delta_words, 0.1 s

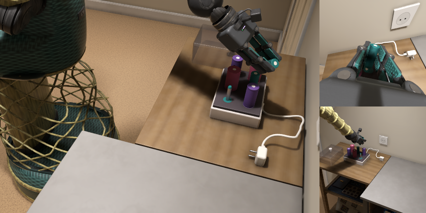R 287 517 736, 74 63 -23, -56 38 -74, 23. Camera 700, 1 68 74, 100 -2 0

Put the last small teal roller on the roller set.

R left 14 up 6 near 1 tipnear 5 ccw 6 tipright 6 close 8
